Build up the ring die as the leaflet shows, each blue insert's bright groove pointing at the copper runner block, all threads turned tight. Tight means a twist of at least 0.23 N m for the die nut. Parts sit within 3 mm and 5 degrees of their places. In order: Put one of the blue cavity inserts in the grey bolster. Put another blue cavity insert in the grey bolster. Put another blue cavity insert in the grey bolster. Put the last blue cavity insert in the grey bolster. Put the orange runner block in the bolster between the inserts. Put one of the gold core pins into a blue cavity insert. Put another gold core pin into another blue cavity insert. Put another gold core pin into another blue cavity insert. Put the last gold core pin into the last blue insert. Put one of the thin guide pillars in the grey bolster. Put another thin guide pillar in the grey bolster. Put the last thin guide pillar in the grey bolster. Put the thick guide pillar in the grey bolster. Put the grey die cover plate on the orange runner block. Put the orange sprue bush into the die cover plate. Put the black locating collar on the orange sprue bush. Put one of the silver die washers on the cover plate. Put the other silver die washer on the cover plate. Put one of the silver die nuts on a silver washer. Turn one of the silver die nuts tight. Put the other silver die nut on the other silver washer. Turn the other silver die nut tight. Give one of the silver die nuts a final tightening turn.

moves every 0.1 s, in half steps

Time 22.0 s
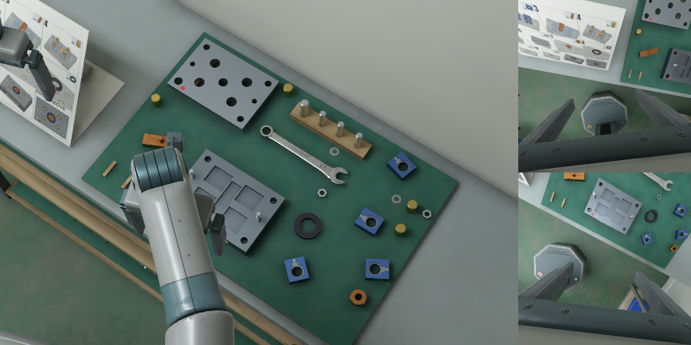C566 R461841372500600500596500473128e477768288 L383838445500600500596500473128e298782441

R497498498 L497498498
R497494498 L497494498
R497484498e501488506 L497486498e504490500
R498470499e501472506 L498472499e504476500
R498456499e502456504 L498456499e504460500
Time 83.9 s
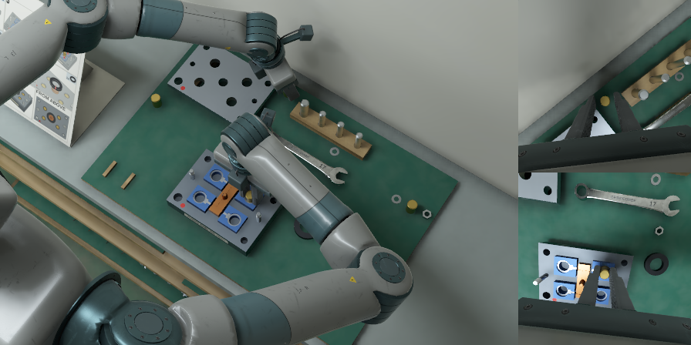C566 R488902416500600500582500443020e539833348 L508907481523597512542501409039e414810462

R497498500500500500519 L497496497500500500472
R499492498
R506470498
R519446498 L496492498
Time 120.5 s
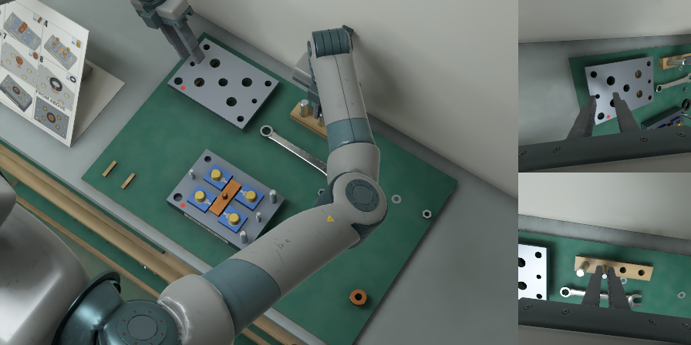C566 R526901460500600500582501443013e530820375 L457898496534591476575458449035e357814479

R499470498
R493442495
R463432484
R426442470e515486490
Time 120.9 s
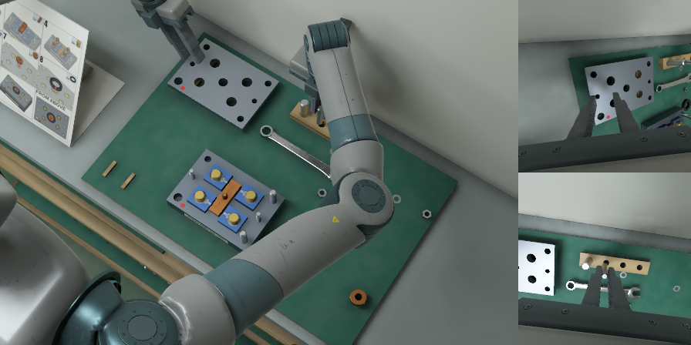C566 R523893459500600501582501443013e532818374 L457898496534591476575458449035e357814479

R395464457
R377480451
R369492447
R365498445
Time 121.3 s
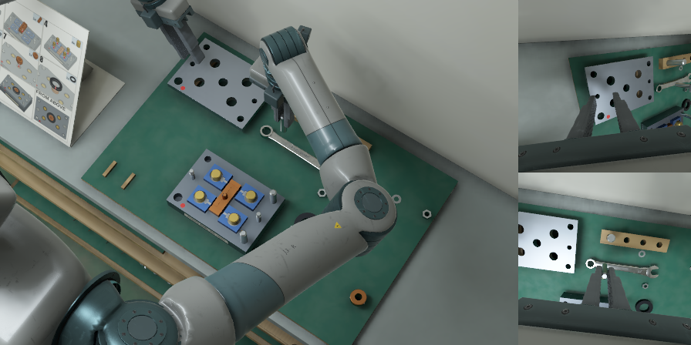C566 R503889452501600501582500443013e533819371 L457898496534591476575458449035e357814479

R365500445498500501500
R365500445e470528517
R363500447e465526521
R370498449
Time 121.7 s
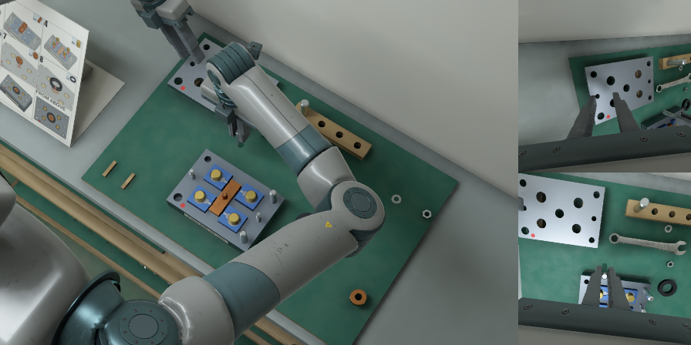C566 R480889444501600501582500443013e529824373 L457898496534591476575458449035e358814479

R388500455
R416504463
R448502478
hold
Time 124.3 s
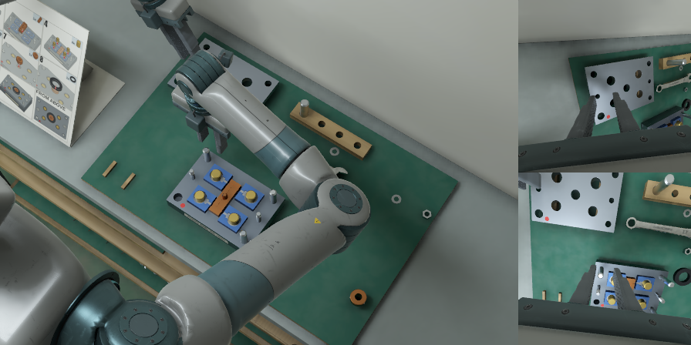C566 R471888442500600501582500443036e525827376 L457898496534591476575458449035e358814479

R604452554e529448504
R614472560e524454504
R616484563e515462506
R617496564e506470511
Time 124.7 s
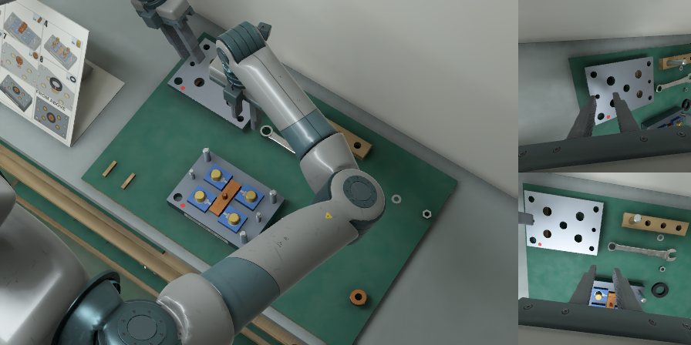C566 R489882452500600500582500443036e529819376 L457898496534591476575458449035e358814479

R617502564e498474517
R616514563e491478520
R608524559
R585536544
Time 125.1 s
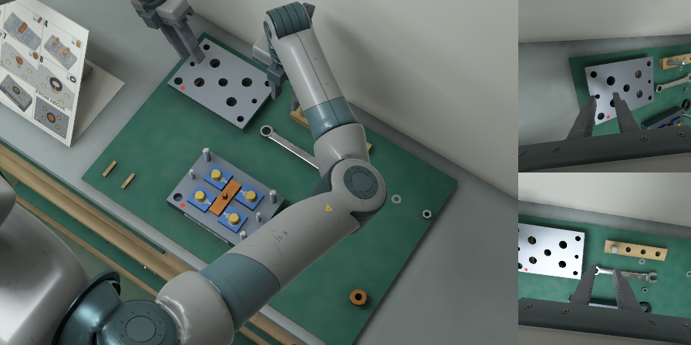C566 R507884461499600499582500443036e529815379 L457898496534591476575458449035e358814479

R557540528
R531530513
hold
R503504500
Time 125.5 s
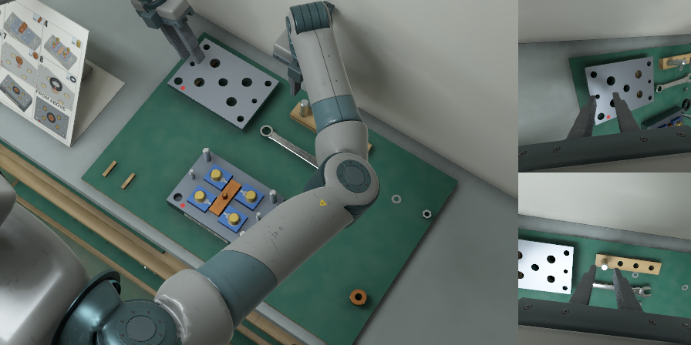C566 R516890466500600500582500443036e526815381 L457898496534591476575458449035e358814479

hold
hold
hold
R499514498
R500530500
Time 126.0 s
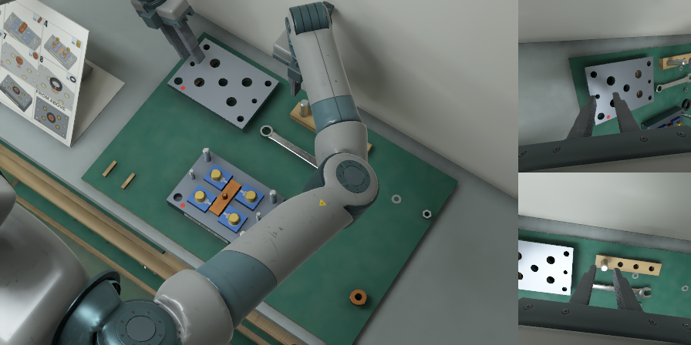C566 R516890467500600500582500443036e526816381 L457898496534591476575458449035e358814479

R499540498
R502540499
R500538497
R500534497
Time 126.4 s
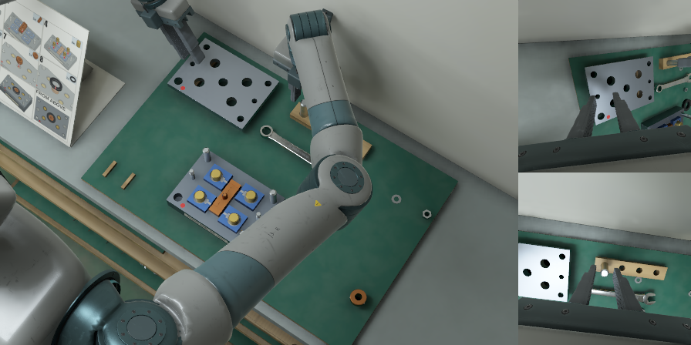C566 R517898467500600500582500443036e524819382 L457898496534591476575458449035e358814479

R499524496
hold
hold
hold
hold
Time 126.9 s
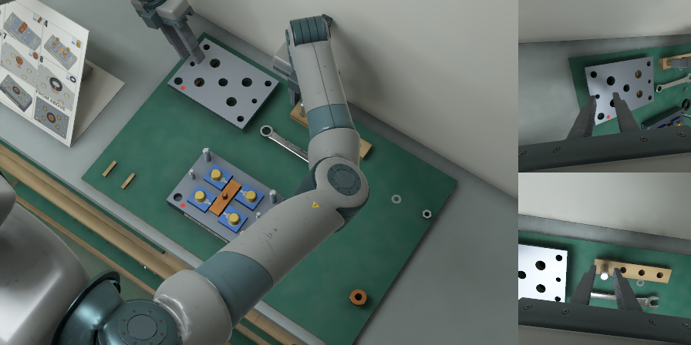C566 R517901467500600500582500443036e523821382 L457898496534591476575458449035e358814479

R499496498500500500473
hold
hold
hold
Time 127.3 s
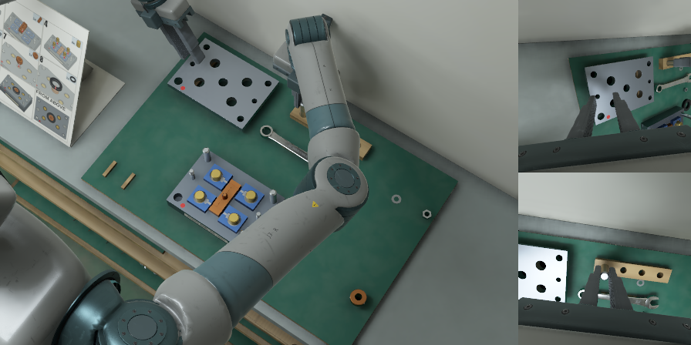C566 R516901467500600500582500443017e523821382 L457898496534591476575458449035e358814479

hold
hold
R500482497
R499456496
R491424489
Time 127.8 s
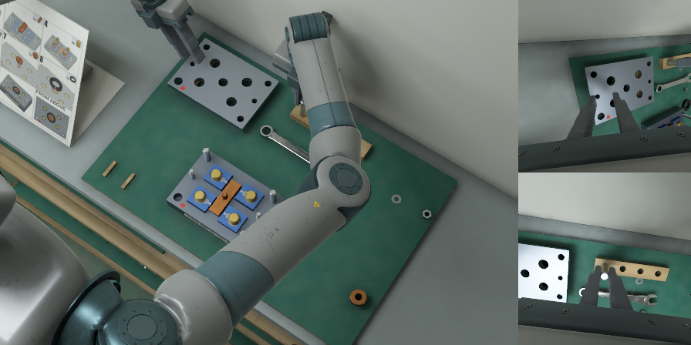C566 R516897467500600500582500443017e523820382 L457898496534591476575458449035e358814479

R477400478e534456491
R455394462e537460482
R434402445
R417424431
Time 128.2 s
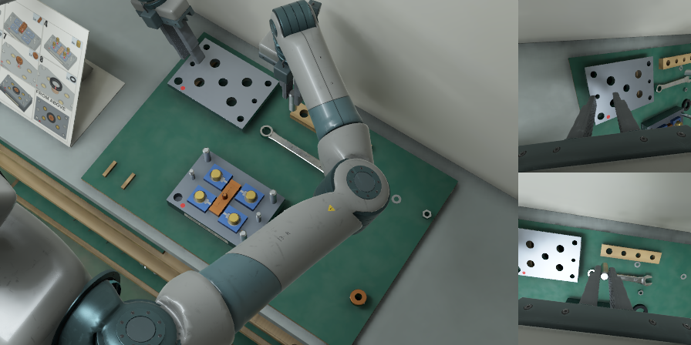C566 R508881461501600501582500443017e530814378 L457898496534591476575458449035e358814479

R404446421
R397466416
R392480413e506518485
R391490411
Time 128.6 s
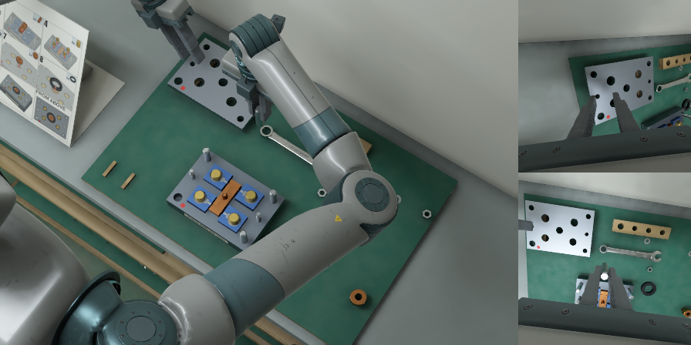C566 R491875448501600501582500443017e533815374 L457898496534591476575458449035e358814479

R391496411
R389500412e487526500
R389502412e489506509
R389510412e483506514
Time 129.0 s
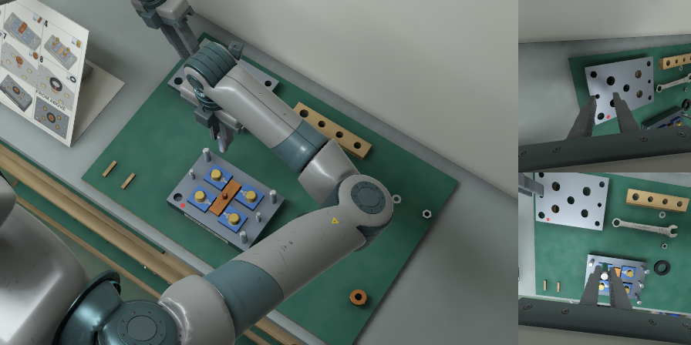C566 R473875434501600501582500443017e532819373 L457898496534591476575458449035e358814479

R392518413e476518515
R395534416e466540512
R403554422
R422566437
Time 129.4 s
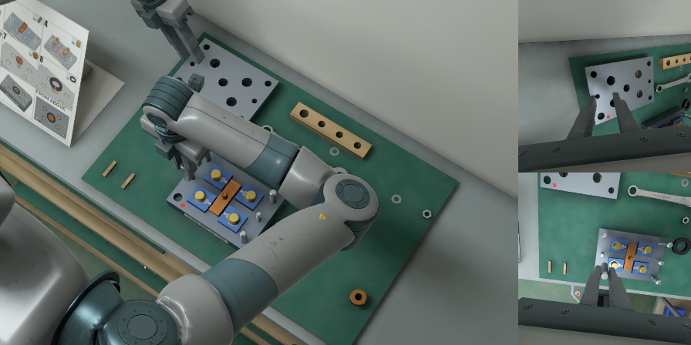C566 R457880422501600501582500443017e527823376 L457898496534591476575458449035e358814479

R450568458
R474554478
R491532489
hold
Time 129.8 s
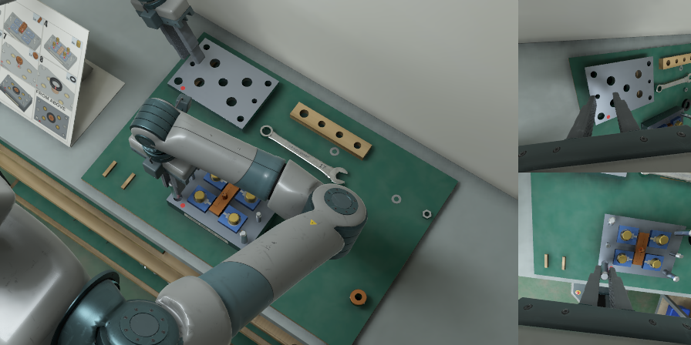C566 R451890417500600500582500443017e523831374 L457898496534591476575458449035e358814479

hold
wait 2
R500504497
R502510499
R502516499
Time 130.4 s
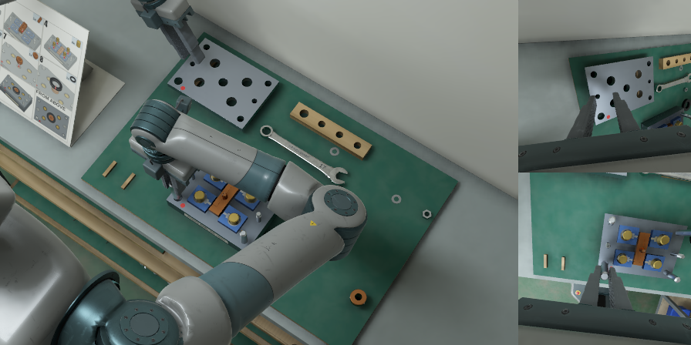C566 R451891417500600500582500443017e523832374 L457898496534591476575458449035e358814479

R500516497
R500520497
R500524497
R500528497
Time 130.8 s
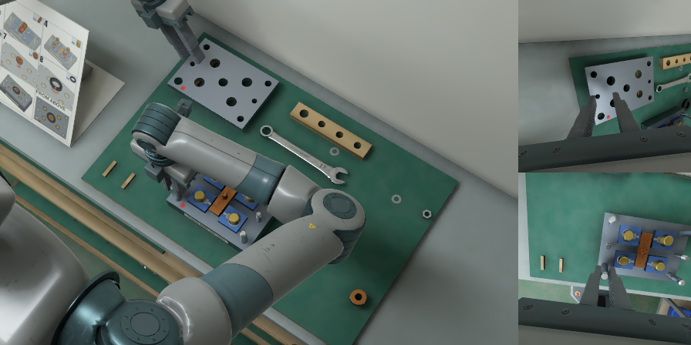C566 R451895417500600500582500443017e523834373 L457898496534591476575458449035e358814479

R500526497
R500516497
hold
hold
